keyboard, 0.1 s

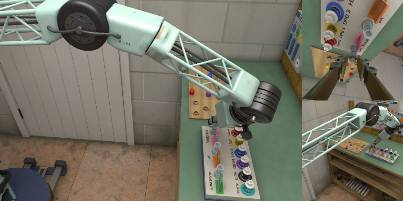R 247 723 741, -9 79 60, -99 0 -15, 30. Camera 821, 0 64 77, 100 0 0

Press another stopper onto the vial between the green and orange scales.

> d2 r9 w3
